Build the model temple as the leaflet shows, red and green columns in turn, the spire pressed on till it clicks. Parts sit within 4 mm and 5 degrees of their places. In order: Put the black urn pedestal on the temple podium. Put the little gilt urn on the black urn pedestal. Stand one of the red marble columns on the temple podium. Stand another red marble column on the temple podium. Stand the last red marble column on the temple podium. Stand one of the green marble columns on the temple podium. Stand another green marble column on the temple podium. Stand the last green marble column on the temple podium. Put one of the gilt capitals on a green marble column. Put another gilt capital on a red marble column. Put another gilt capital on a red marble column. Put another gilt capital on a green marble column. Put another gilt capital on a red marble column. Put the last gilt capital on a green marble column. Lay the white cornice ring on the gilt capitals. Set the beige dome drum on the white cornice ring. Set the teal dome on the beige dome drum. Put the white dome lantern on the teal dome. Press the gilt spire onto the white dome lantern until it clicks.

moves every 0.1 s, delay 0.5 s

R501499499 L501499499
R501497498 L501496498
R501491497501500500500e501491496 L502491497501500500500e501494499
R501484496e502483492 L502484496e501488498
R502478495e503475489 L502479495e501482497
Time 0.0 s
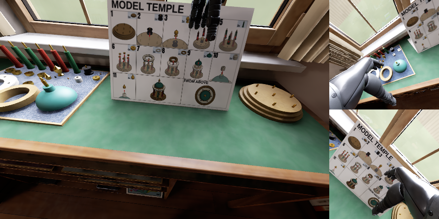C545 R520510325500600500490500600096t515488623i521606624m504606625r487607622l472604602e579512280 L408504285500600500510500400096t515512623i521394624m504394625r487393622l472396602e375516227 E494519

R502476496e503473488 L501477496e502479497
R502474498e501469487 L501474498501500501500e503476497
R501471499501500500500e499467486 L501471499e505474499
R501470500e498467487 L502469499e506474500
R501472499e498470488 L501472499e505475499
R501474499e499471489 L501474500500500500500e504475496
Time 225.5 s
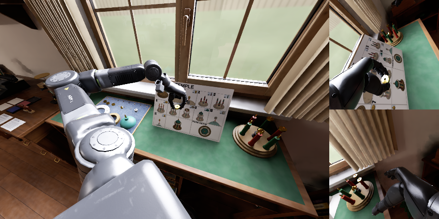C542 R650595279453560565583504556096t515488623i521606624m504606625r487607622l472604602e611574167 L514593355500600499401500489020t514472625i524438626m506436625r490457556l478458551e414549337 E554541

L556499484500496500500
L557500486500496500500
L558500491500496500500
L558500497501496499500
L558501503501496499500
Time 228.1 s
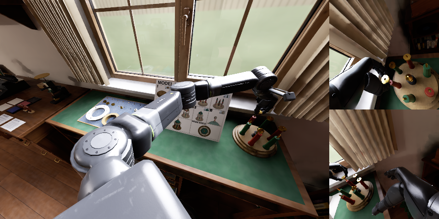C542 R650595278453560565583504556096t515488623i521606624m504606625r487607622l472604602e610574167 L615603350500600497404500471020t514472625i524438626m506436625r490457556l478458551e514565341 E554541

hold
hold
hold
hold
L498500500501500499500
L498501500501500498500
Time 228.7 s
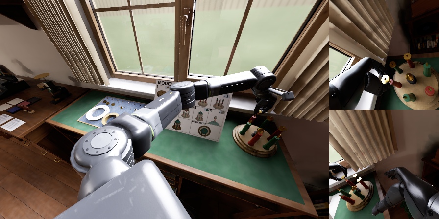C542 R650595278453560565583504556096t515488623i521606624m504606625r487607622l472604602e610574167 L615603351500600497404500471020t515472624i524438626m506435625r490457556l478458551e513565341 E554541

L498505500
L498508500
L498511500
L498510500
L499510500
L499509500e500502499
L498506500t502485496i498509497
hold
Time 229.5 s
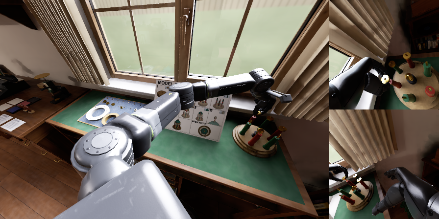C542 R650595278453560565583504556096t515488623i521606624m504606625r487607622l472604602e610574167 L615605351502600498404501471020t515472624i524438626m506435625r490457556l478458551e512566341 E554541

hold
L499499500
hold
hold
hold
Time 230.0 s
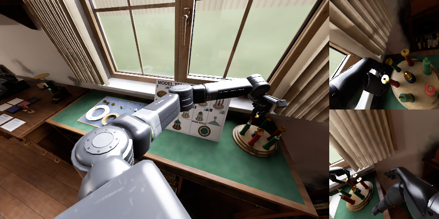C542 R650595278453560565583504556096t515488623i521606624m504606625r487607622l472604602e610574167 L615610351502600498404501471020t515472624i524438626m506435625r490457556l478458551e512568341 E554541

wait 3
Lt501492498i499505499m500503499
L499498500t500499500i500501500m500501500
Lt500501500i500499500m500499500
Lt500501500i500498500m500498500
Lt500502500i500498500m500497500
L498497500t500502500i500497500m500497500
L498488500t500507500i500491500m500493500r500502504l500501503
L497479500t501505500r500501503
L494476498m500496500r500502507l501502506
L492479497r500500504
L493487498r500500504l500500503
L497494499r500500502l500500502
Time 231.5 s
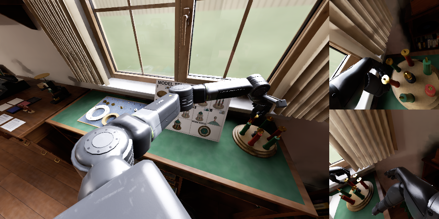C542 R650595278453560565583504556096t515488623i521606624m504606625r487607622l472604602e610574167 L615610351502600498404501471027t514475625i524435626m506432625r490457556l478458551e512568341 E554541

Lr500500502l500500502
hold
L498499500501500500500r500501501
Lr500501501
hold
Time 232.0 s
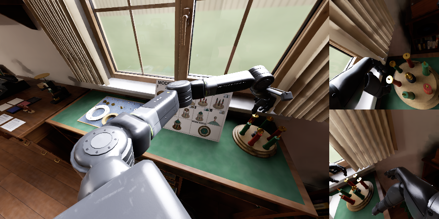C542 R650595278453560565583504556096t515488623i521606624m504606625r487607622l472604602e610574167 L613601350502600498404502471038t515480625i524427626m506427625r490459563l479460557e510565343 E554541

L494495498t500505500i500495500m500495500
L485489495r500500501
L471485490
L457486484500502500500e464497519
L448490482500504500500
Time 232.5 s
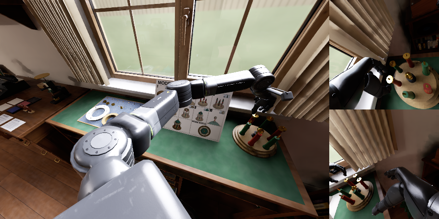C542 R650595278453560565583504556096t515488623i521606624m504606625r487607622l472604602e610574167 L612601350502600499404502471039t515480625i524427626m506427625r490459565l478460559e510564343 E554541

L444494482499504501500
L443497484499504501500
L442498486499504501500
L441498490500504501500
L441498494500504501500e444493506
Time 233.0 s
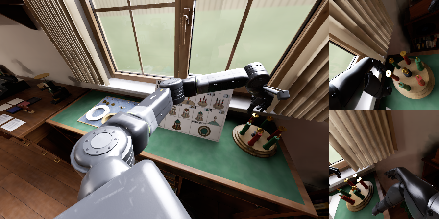C542 R650595278453560565583504556096t515488623i521606624m504606625r487607622l472604602e610574167 L602596346502600500404502471048t515485625i524422626m506422626r490460566l478460559e501564348 E554541

L441498499499504501500e442491502
L440498504499504502500
L441498508499504501500
L441499512500504501500
L442499515500504501500
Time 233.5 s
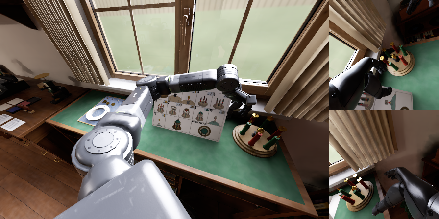C542 R650595278453560565583504556096t515488623i521606624m504606625r487607622l472604602e610574167 L574594339502600500403502478048t515485625i524422626m506422626r490460566l478460559e475565355 E554541

L443498518500504501500
L445498520500504501500
L445498522500504501500
L445498522500500500500
L445498522500492500500
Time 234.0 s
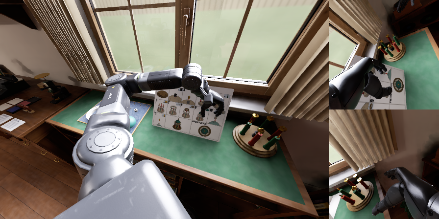C542 R650595278453560565583504556096t515488623i521606624m504606625r487607622l472604602e610574167 L545594341501600500401501484048t515485625i524422626m506422626r490460566l478460559e444559353 E554541

L445499521499485501500e460481460
L446499521499481501500e464485459
L446499522500480500500
L446500522500480500500
L446502523500481501500
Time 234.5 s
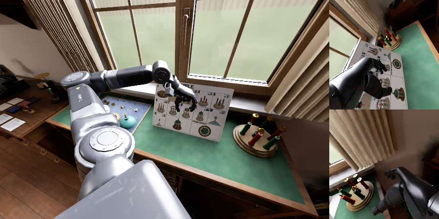C542 R650595279453560565583504556096t515488623i521606624m504606625r487607622l472604602e611574167 L517593352501600500401501490048t515485625i524422626m506422626r490460566l478460559e416549339 E554541

L447504524500481501500
L448505525500481500500
L448507525500480500500e490497476
L449509526500480501500
L450511527500480501500
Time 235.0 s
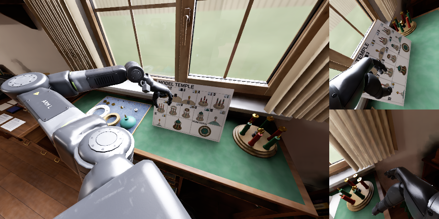C542 R650595279453560565583504556096t515488623i521606624m504606625r487607622l472604602e611574167 L489593363501600500408501460048t515485625i524422626m506422626r490460566l478460559e399541318 E554541

L451512528501481501500
L452513528501481501500
L453515528500481501500
L453516528500481500500
L453518529501480500500
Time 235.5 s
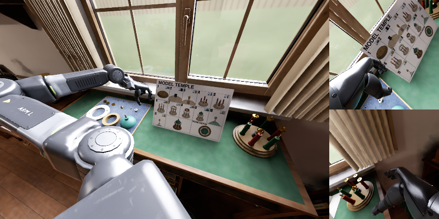C542 R650595279453560565583504556096t515488623i521606624m504606625r487607622l472604602e611574167 L463597376501600499427500431048t515485625i524422626m506422626r490460566l478460559e392538304 E554541

L454518529501480501500e503505510
L454518529500481501500
L455517529500481501500
L455517529500480501500
L455517529501480501500
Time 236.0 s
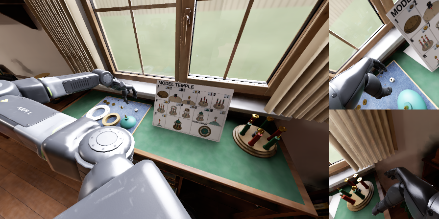C542 R650595279453560565583504556096t515488623i521606624m504606625r487607622l472604602e611574167 L438605391501600499455500411048t515485625i524422626m506422626r490460566l478460559e392537303 E554541

L455518529501481500500
L455519529501481500500
L458520528501484501500
L462522525500490501500
L472522519500496501500
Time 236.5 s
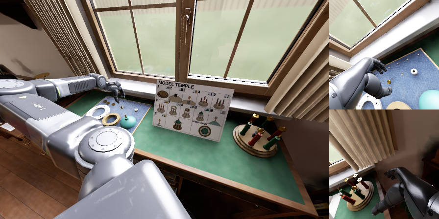C542 R650595279453560565583504556096t515488623i521606624m504606625r487607622l472604602e611574167 L414614406500600499488499401048t515485625i524422626m506422626r490460566l478460559e395540310 E554541

L483520512
L493514506
L499506502
L501501500
hold
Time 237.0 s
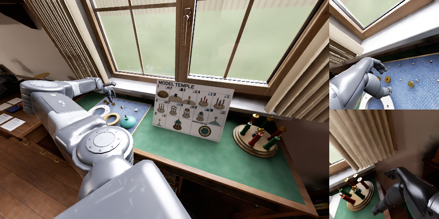C542 R650595278453560565583504556096t515488623i521606624m504606625r487607622l472604602e611574167 L391625420501600499516499401048t515485625i524422626m506422626r490460566l478460559e401549323 E554541

hold
hold
hold
L502498499
L503498499
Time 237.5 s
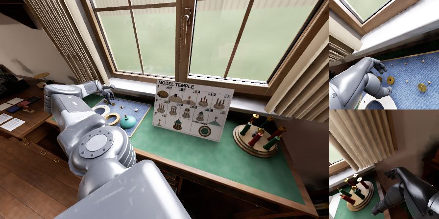C542 R650595278453560565583504556096t515488623i521606624m504606625r487607622l472604602e611574167 L386632423500600500517500401048t515485625i524422626m506422626r490460566l478460559e406555328 E554541

L503498499
L502498499
hold
hold
hold
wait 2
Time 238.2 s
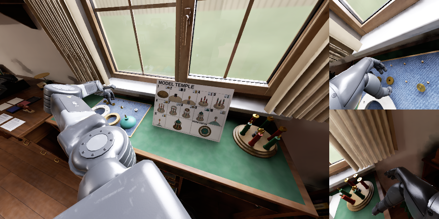C542 R650595278453560565583504556096t515488623i521606624m504606625r487607622l472604602e611574167 L387632423500600500517500401048t515485625i524422626m506422626r490460566l478460559e405555328 E554541

hold
L500507500t500493500i500506500m500505500
L499516500
L500518500i500507500m500505500
L501514500t500495500i500508500m500505500
L501507500t500496500i500508500m500505500
Lt500496500i500508500m500505500
Lt500495500i499508499m500505500
Lt500495500i499508499m500505500
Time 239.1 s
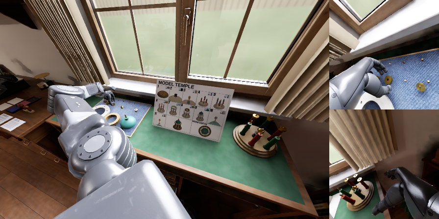C542 R650595278453560565583504556096t515488623i521606624m504606625r487607622l472604602e611574167 L386636423500600500517500401038t515479625i524427626m506426625r490460566l478460559e407557329 E554541

Lt500499500i499503499m500505500
Lm500505499
Lm500506499
Lt500492498i500505499m500502499r500500499
Lt501486497i499508498m500503498r500500497l501500498
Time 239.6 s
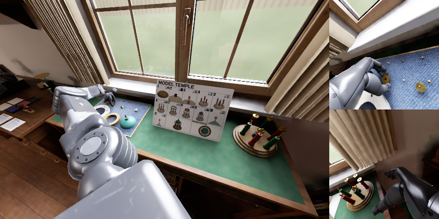C542 R650595278453560565583504556096t515488623i521606624m504606625r487607622l472604602e611574167 L386639424500600500517500401024t515474625i524436626m506433626r490460566l478460559e408559331 E554541

Lt501482495i499510497m500505497
L501496499r500500497l501500497
L501493499m500506498r500500497
L501488499r500500497l500500498
L501485498r500500497l500500498
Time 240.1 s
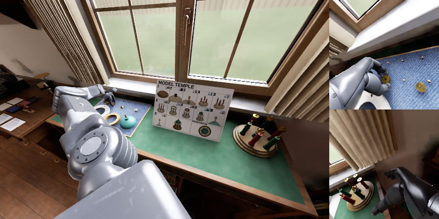C542 R650595278453560565583504556096t515488623i521606624m504606625r487607622l472604602e611574167 L386639423500600500517500401022t515474625i524437626m506437625r490460566l478460559e408559331 E554541

L500485498
L501487499t502485496m500507497r500500497l500499498
L501492500
Lr500499498l500499498
hold
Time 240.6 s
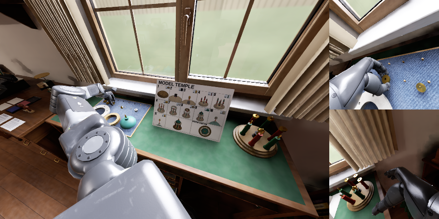C542 R650595278453560565583504556096t515488623i521606624m504606625r487607622l472604602e611574167 L387636423500600500517500401020t515472624i525438626m506436625r490460561l479460555e407558330 E554541

L501498499
Lt503484496r499499499l500499499
hold
L504493497
L509483494r500499499l500500499
L519475488500501500500
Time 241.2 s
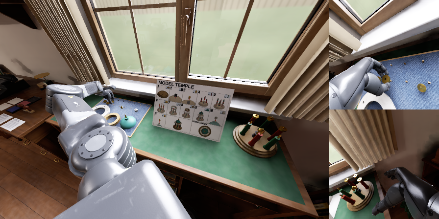C542 R650595278453560565583504556096t515488623i521606624m504606625r487607622l472604602e611574167 L386633423500600500517500401020t515472624i525438626m506437625r491459558l478459552e406556329 E554541

L532471481500505500500
L543471475500510500500
L548474473500515500500
L550477472500518499500
L549480472500520499500
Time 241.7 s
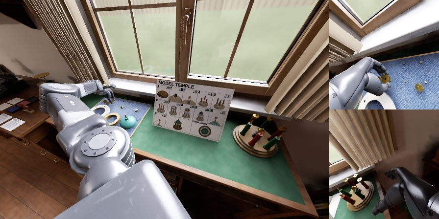C542 R650595278453560565583504556096t515488623i521606624m504606625r487607622l472604602e611574167 L389629422500600500517500401020t515472625i525438626m506437625r490458556l478458551e404553327 E554541

L550480471500521499500
L550480470499521499500
L550479470499520499500
L550479471499520499500
L551480472499520499500
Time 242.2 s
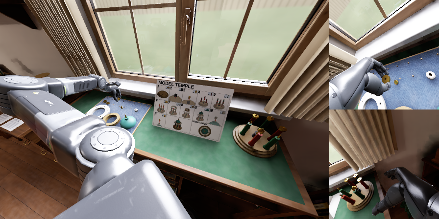C542 R650595278453560565583504556096t515488623i521606624m504606625r487607622l472604602e611574167 L410616410499600500495500400020t515472625i525438626m506437625r490458556l478458551e397540315 E554541

L551481472499520499500e498503496
L551482472499520499500e498505498
L552482472500520499500
L552484473500520499500
L552486474500520500500
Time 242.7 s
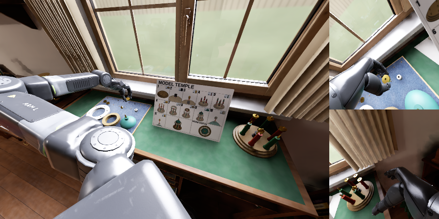C542 R650595279453560565583504556096t515488623i521606624m504606625r487607622l472604602e611574167 L435606395500600500460500408020t515472625i525438626m506437625r490458556l478458551e394536306 E554541

L553488474499520500500
L554490475499520499500
L555492476499520499500
L556493476500520499500
L556495477500520500500
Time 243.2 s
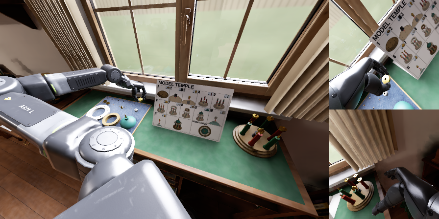C542 R650595279453560565583504556096t515488623i521606624m504606625r487607622l472604602e611574167 L460598381500600500431500427020t515472625i525438626m506437625r490458556l478458551e393537305 E554541

L555496478500519500500
L555498479500519499500
L555499479500520499500
L556500479500518500500
L556499479500513500500
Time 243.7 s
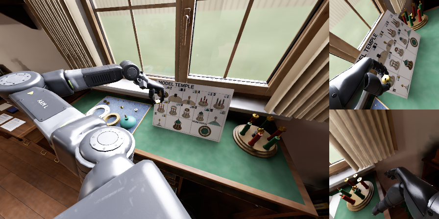C542 R650595279453560565583504556096t515488623i521606624m504606625r487607622l472604602e611574167 L488593369500600500410500456020t515472625i525438626m506437625r490458556l478458551e399539317 E554541

L556499479500507499500
L555499479500502499500
L555499478500499499500e552519526
L556499478e557516523
L556499478500498500500
